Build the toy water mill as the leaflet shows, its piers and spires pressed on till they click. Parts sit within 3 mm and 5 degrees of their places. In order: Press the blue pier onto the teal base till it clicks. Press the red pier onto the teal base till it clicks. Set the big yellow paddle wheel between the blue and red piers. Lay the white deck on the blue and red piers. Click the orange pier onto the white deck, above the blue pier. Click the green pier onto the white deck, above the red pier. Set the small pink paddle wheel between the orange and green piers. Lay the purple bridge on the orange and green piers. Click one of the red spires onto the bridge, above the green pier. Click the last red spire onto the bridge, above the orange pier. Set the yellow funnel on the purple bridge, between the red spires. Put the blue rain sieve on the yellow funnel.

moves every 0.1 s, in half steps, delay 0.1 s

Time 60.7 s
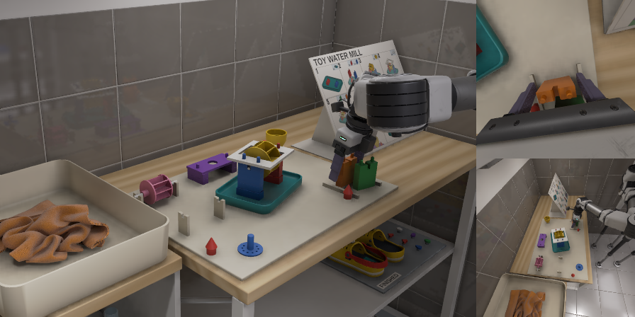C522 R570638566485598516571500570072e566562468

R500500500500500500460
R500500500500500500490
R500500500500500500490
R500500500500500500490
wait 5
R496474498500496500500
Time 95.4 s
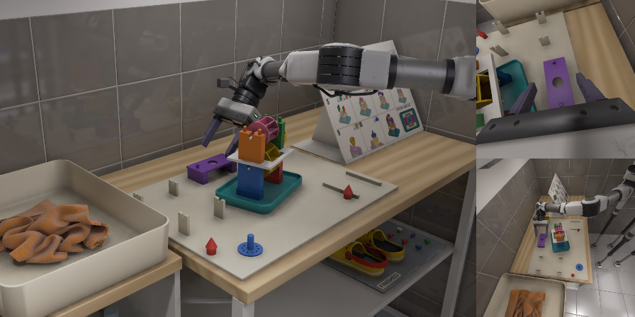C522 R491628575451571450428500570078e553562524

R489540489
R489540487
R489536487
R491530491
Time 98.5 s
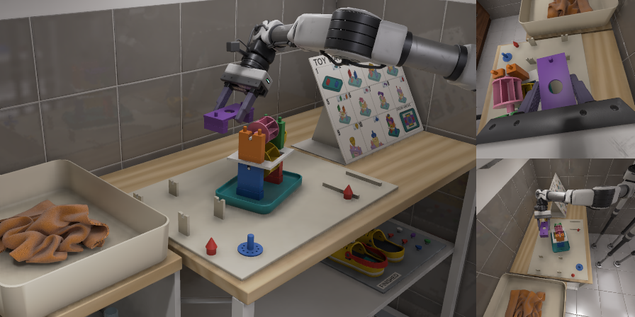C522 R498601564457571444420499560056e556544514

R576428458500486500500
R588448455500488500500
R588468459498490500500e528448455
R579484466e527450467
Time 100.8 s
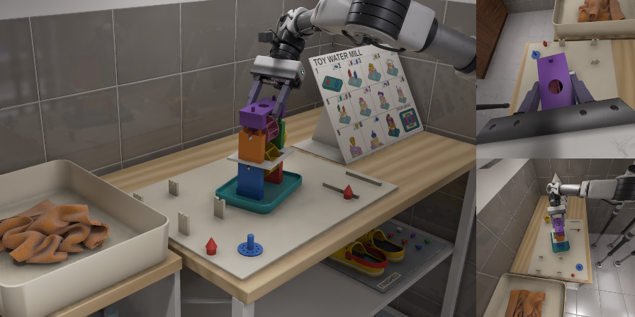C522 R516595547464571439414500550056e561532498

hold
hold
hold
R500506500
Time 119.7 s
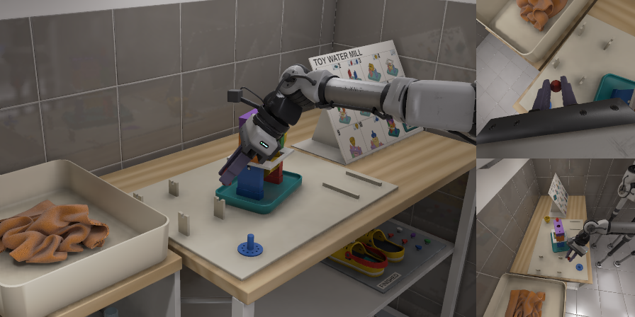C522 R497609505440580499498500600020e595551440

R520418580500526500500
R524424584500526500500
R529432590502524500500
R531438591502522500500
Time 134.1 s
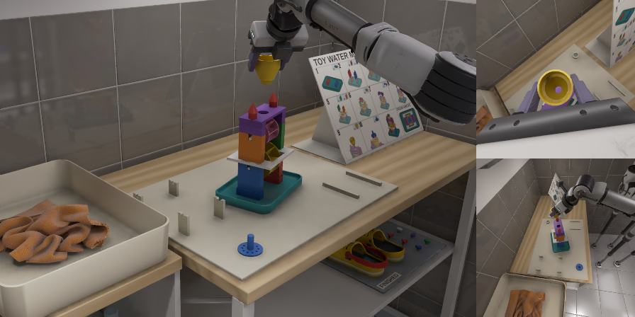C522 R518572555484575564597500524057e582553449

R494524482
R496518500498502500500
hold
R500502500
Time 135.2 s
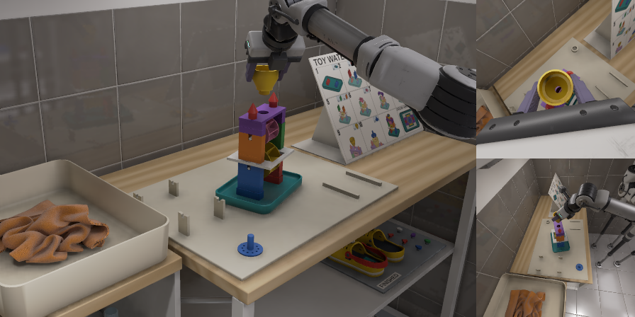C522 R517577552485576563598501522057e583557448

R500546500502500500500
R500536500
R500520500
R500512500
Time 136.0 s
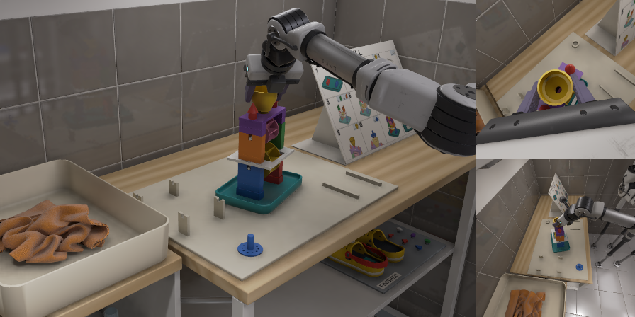C522 R517587553485575564598500522057e584562447

hold
R500504500
R500508500
R502510500
R502506500
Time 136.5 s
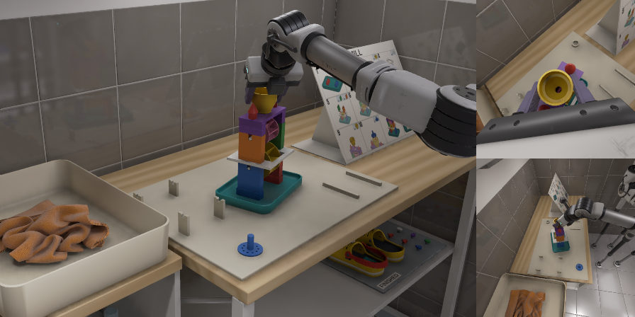C522 R517588552485575564598500522057e584563447

hold
hold
R498500500500500500513
hold
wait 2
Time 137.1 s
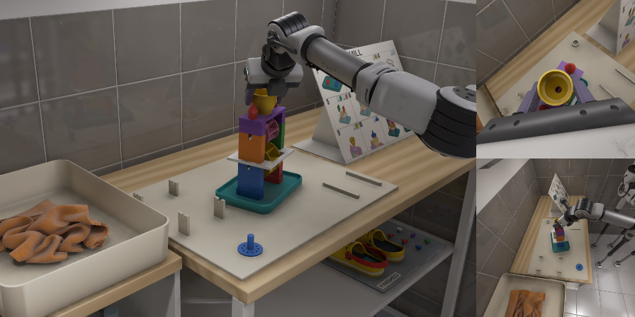C522 R517588552485575564598500522066e584563447

hold
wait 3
R503478490
R508454475
R509438451498498500500
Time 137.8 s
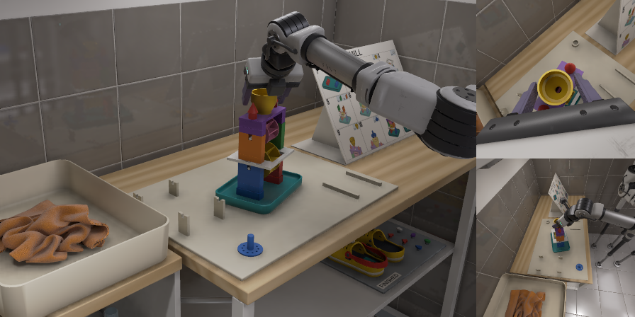C522 R517586551485575564598500522070e585561446

R507444431498496498500
R504480413496492498500
R501520403496490498500
R497552404494490499500
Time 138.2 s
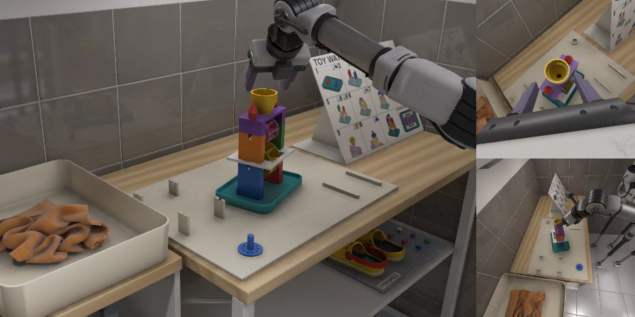C522 R518578537483577562597501526070e593560440

R495564406494490497500
R495570410494488497500
R495572412494488497500
R496572414494488497500
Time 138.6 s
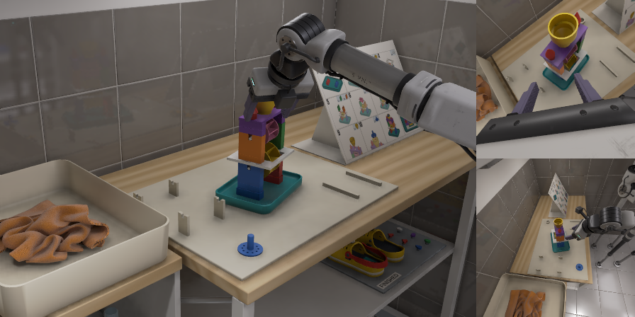C522 R517591518480579558594500533070e603567434

R493574412494490497500
R493572412494490499500
R491572412494490499500
R489570413494488497500
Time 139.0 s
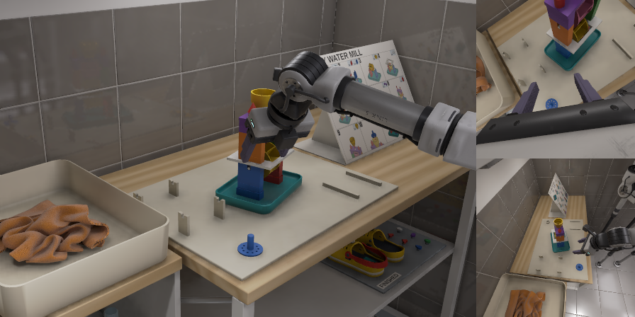C522 R515606501477582553592500540070e611573431

R486568415494490497500
R485566431496492498500
R485566453496494498500
R490554481
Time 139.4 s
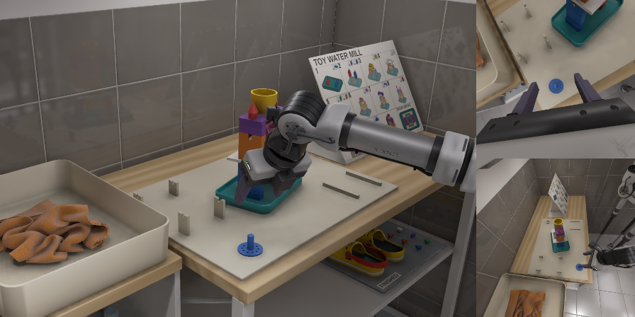C522 R512619486475584549589500545070e613578431

R494540497498498500500
R498520504
R498508504
hold
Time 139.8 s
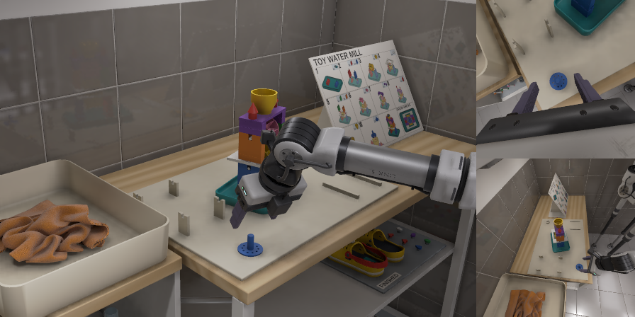C522 R511626485475584548589500547070e613581431

hold
hold
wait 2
R498514502500500500493
R497528506
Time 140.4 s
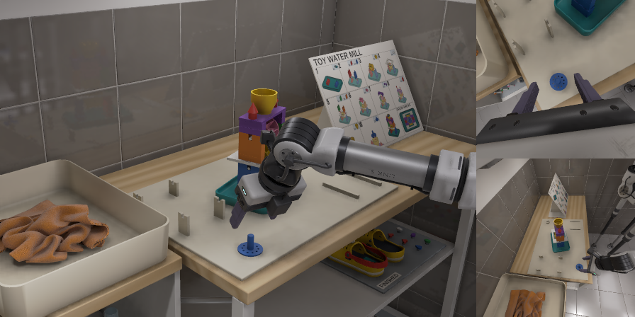C522 R511627485475584548588500547070e613581431

R495540509
R495540509500500500493
R497536508
R497528506500500500493
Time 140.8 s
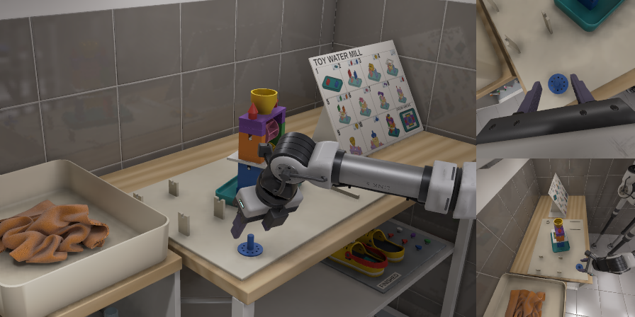C522 R510635487475584548589500546057e612585433

R496520504
R498514502500500500493
hold
R500502500500500500493
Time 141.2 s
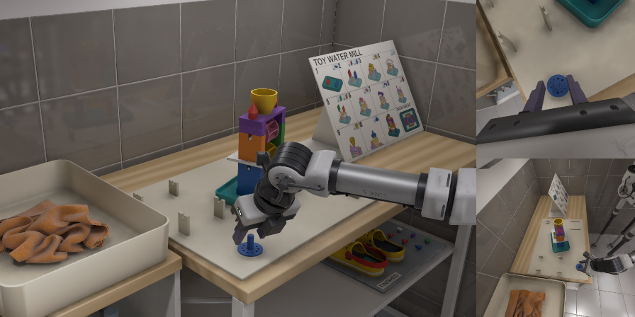C522 R509638488475584548589500546043e611586433

R500500500
hold
hold
R500500500500500500493
hold
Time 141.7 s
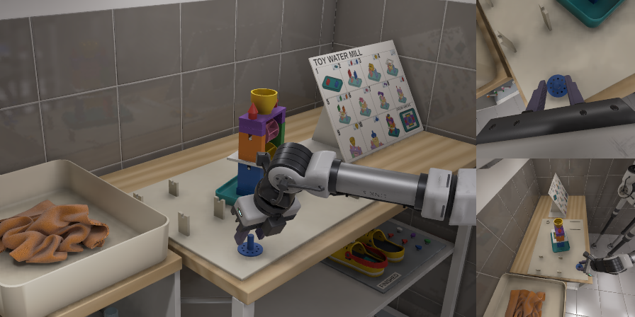C522 R509638488475584548589500546030e611586433

R500500500500500500493
hold
R500500500500500500493
hold
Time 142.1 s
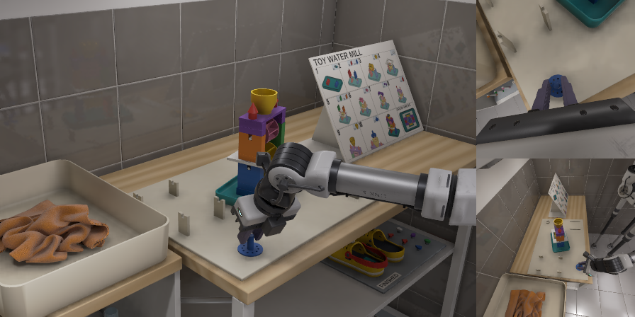C522 R509638488475584548589500546016e611586433

R500500500500500500494
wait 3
R500500500500500500496
hold
hold
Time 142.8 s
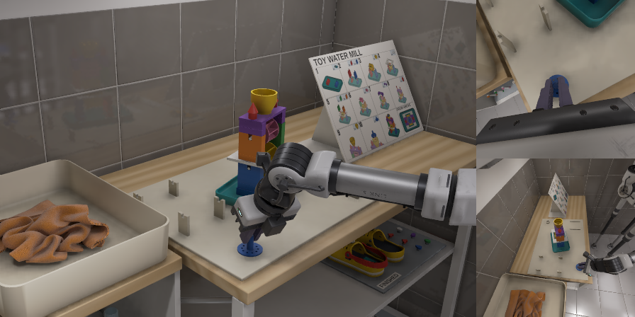C522 R509638488475584548589500546012e611586433

R500474504500498500500
R501444510500496500500
R501418528500492500500
R501410548500490500500
R500406564500486500500
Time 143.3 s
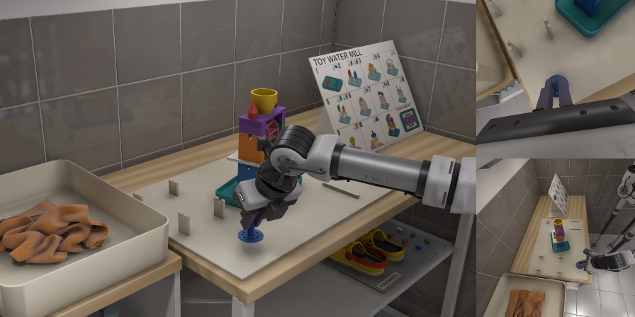C522 R509626491473584547587500550012e610579432

R501404568500484500500
R501406568500484500500
R501406568502482500500
R503408568502482500500
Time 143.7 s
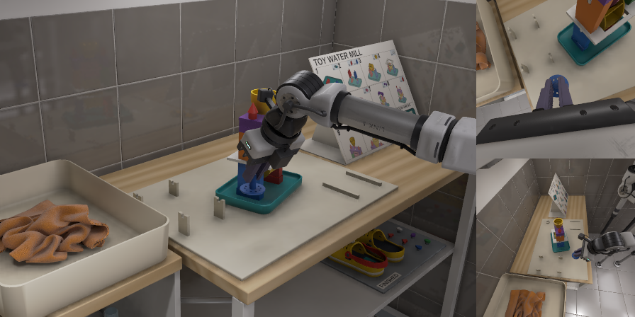C522 R510607504468584543581501559012e606566433

R502408566500480500500
R504408564500480500500
R504406566500478500500
R507410570502476500500
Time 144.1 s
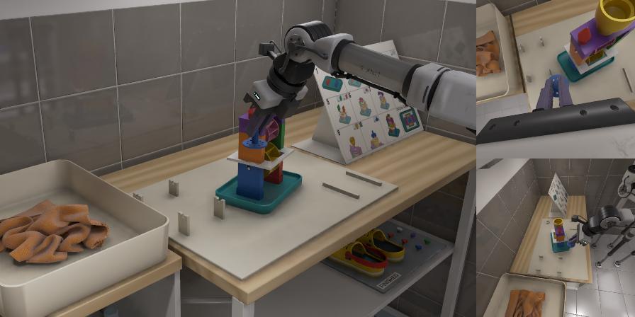C522 R511591516463584539573500568012e602555436

R509416573500476500500
R510432583500478500500
R509446594500480502500
R507466596500484500500e451454551
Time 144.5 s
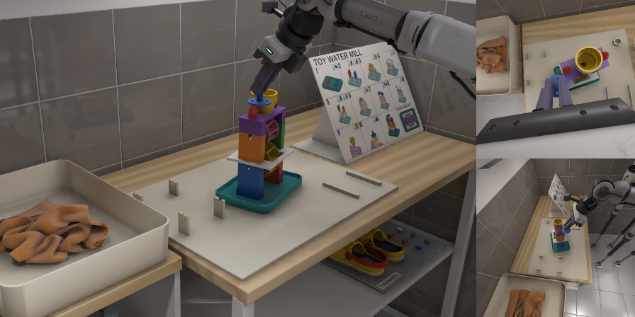C522 R513574530457584533561500579012e596540443

R506480584500488500500e444488546
R501500556e457510530
R501514528502496500500
R501516508
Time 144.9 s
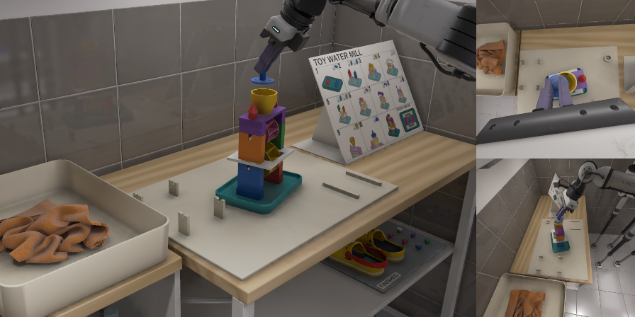C522 R515570548454584529554500584012e586535453

hold
hold
hold
hold
hold
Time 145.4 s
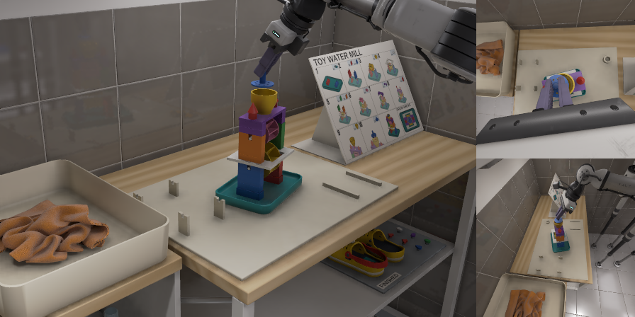C522 R515572548454584529553500585012e586536452

hold
R503506508
R507512513500500502500
R507516513
R505516508
R502516504
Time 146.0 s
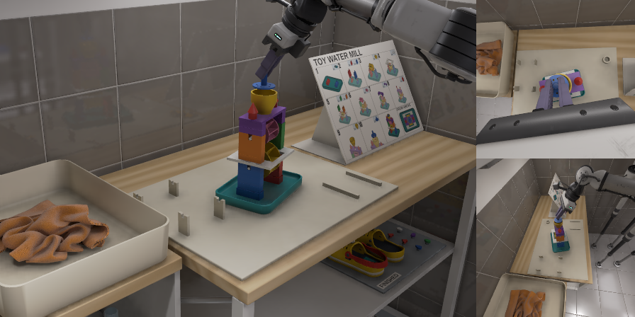C522 R516574550453584529553500585012e585536453

R500514502
R500512500
R500510500
hold
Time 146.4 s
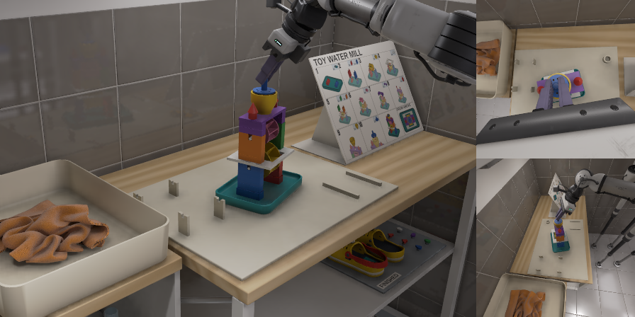C522 R516577550454584529553500585012e585537453

hold
hold
R500506500
R500512500
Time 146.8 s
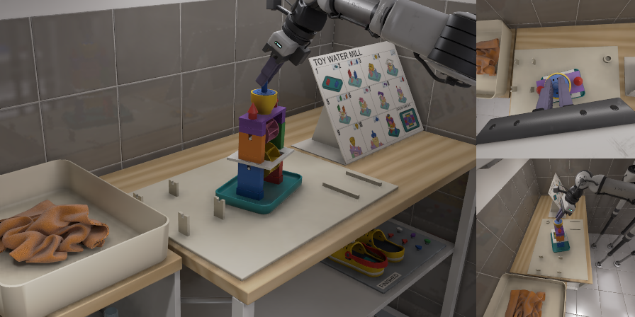C522 R516577550454584529553500585012e585537453

R500514500
R500510500
R500508500
R500506500
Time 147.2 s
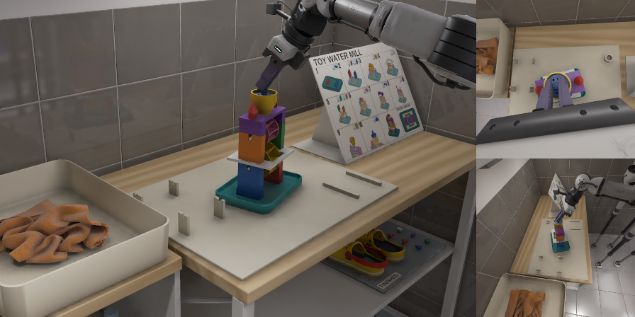C522 R516579550454584529553500585012e584538452

hold
hold
hold
R500500500500500500512
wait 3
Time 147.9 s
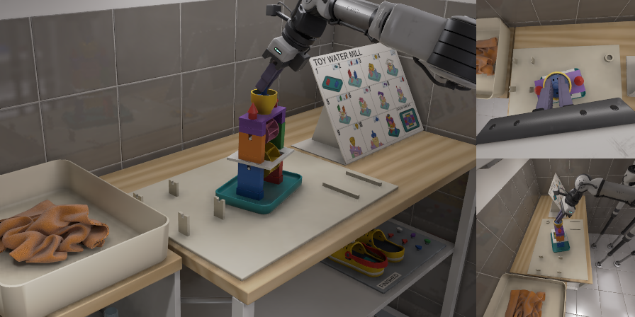C522 R516580550454584529553500585017e584538452

hold
hold
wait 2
R510474495500500500540
R521446488500500500540
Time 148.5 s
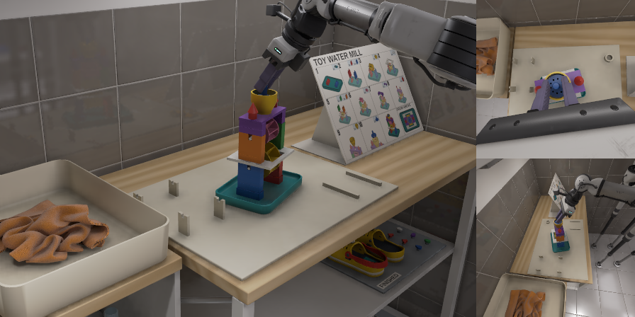C522 R517579550454584529553500585024e585538452

R546426473500500500540
R568428459500502500540
R587444449500502500531
R593460445
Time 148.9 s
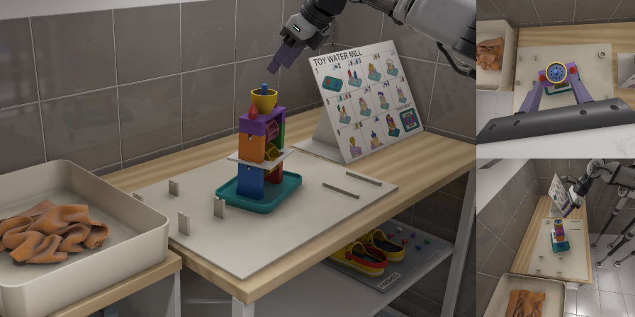C522 R528565543453583530554500584068e596533445

R582476452
R559486466
R530496483
R512500495
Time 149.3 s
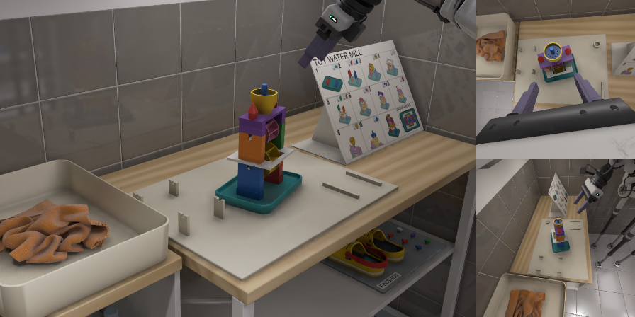C522 R541561535453583530554500584070e607535438

hold
R500500500
hold
hold
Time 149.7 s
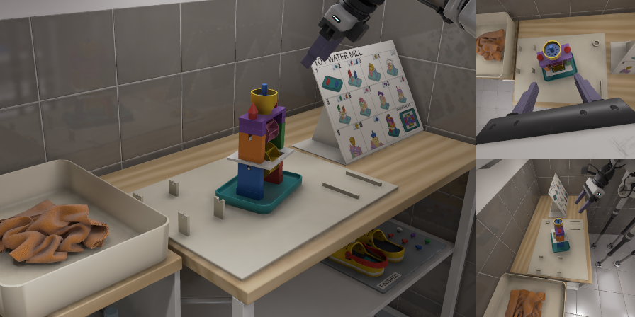C522 R541561535454583530554500584070e607535438

hold
hold
hold
hold
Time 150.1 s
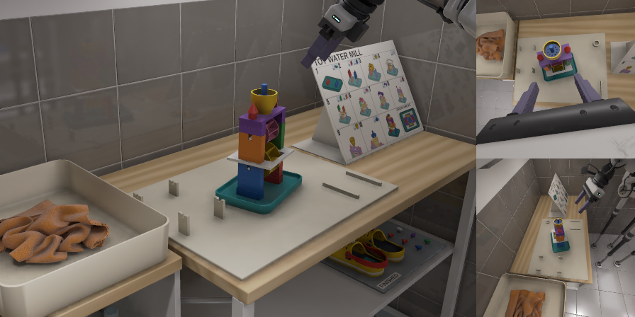C522 R541561535454584530554500584070e607535438

done
